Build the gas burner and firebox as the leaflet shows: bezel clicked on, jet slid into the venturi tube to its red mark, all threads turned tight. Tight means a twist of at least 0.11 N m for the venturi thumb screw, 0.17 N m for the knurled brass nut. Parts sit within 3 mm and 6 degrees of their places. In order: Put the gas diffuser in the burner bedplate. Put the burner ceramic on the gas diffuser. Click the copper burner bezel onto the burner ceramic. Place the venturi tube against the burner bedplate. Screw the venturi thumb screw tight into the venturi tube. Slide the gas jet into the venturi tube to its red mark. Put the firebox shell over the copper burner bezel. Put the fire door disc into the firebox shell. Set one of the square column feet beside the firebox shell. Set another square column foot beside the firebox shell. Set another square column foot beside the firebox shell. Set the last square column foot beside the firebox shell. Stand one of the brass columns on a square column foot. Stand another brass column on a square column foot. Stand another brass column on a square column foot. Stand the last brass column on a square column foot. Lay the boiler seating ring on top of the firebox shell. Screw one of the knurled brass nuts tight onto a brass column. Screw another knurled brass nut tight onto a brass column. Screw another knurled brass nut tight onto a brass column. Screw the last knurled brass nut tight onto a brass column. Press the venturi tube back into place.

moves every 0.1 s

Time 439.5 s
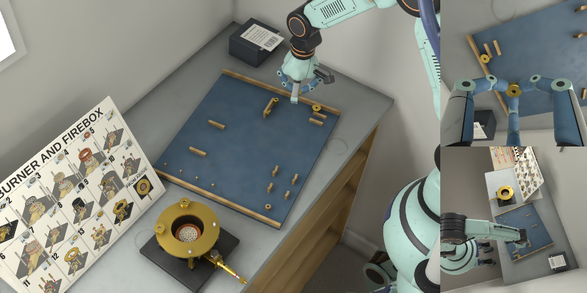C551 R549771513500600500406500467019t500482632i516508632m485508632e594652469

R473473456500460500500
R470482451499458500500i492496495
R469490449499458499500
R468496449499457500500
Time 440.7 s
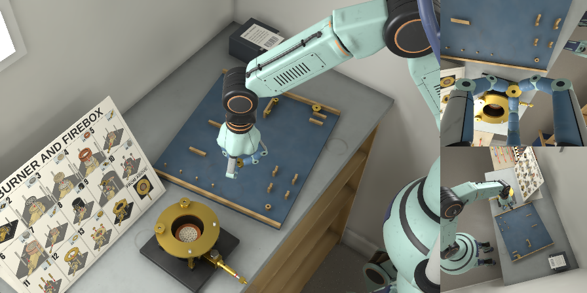C551 R508764445501600500571499430019t500482631i516508632m486508632e581652443

R468501448499460500500
R468502448499461500500
R469503449499463501500
R469503449499467501500
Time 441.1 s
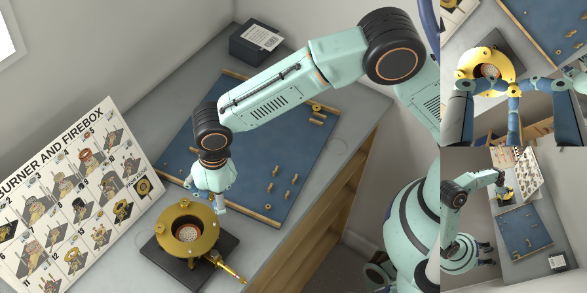C551 R495764423501600500598499481019t500482631i516508632m486508632e571659433

R471505452499476501500
R474508457499486500500
R479510466499494500500
R484512475
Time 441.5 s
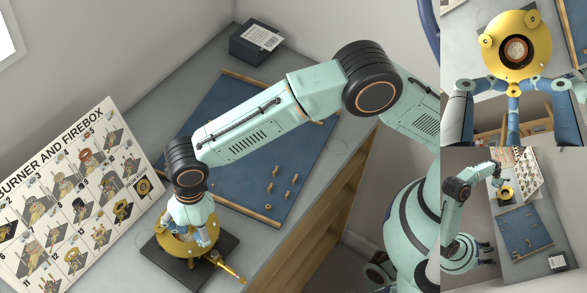C551 R485767406502600500600498500019t500482631i516508632m486508632e561669424

R490512484t500503499i493496496m506497497
R496510493i494497496m505497497
R498506497t500502499i494497497
hold
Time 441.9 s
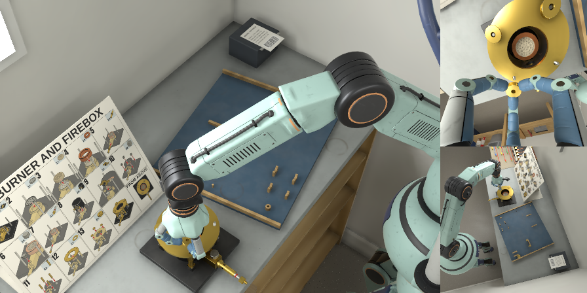C551 R482771402501600499600499500019t500481632i516508632m485508632e558673421

R500500500500500501500t500503498m505498497
hold
hold
hold
hold
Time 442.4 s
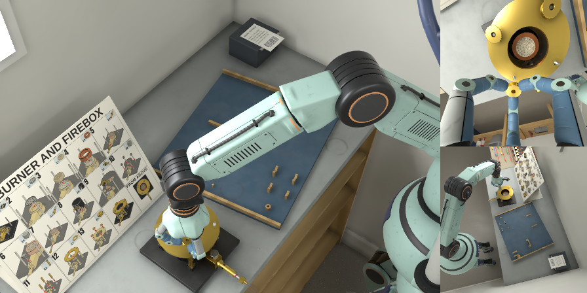C551 R482771402501600499600499500020t500481632i516508632m485508632e558673421

R501501500499500501500
R502502500499500502500
R502503501499500503500
R501503500499500503500
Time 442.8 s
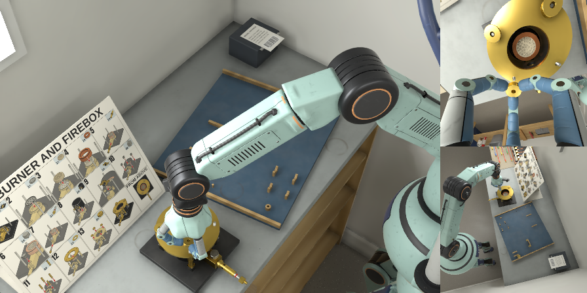C551 R483772402497600498600503500020t500481632i516508632m485508632e559671422

R501504500
R500505500
R500506500
R500506500
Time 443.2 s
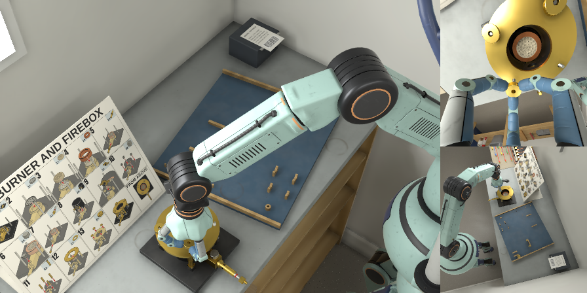C551 R483775402497600498600503500020t500481632i516508632m485508632e559671422

R500506500
R500505500
R500505500
R500506500
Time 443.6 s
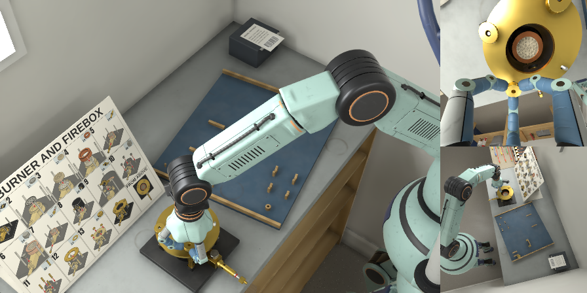C551 R483777402496600498600504500020t500481632i516508632m485508632e558672422

R500506500
R500506500
R500505500
R500500500i493496496
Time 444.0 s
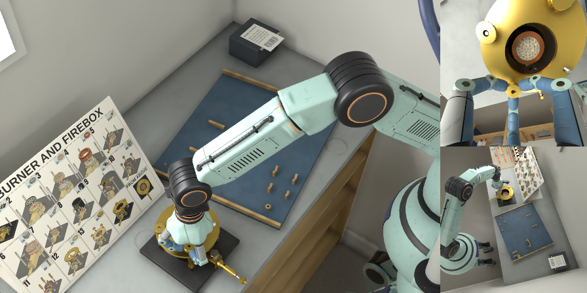C551 R483779402496600498600504500019t500481631i516508632m486508631e558673422

R500499500t500504499m505498498
hold
Rt500504498
hold
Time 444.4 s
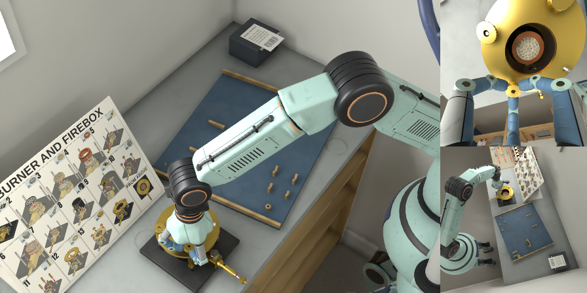C551 R483778402496600498600504500019t500482632i516508632m485508631e558673422

hold
R501501498t500503498i494497496m504498498
R502502498
Ri494497497
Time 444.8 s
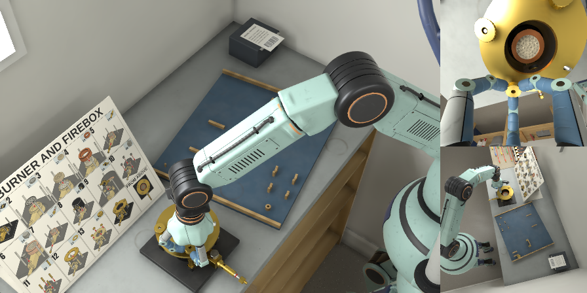C551 R483779401497600498600503500020t500481632i516508631m485508632e558673422

R501501500
hold
R500500500
R499500500
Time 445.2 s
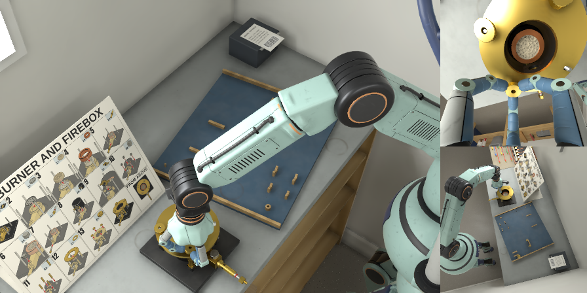C551 R483779401497600498600503500020t500481632i516508632m485508632e558673422

R499500499
hold
R500499499
hold
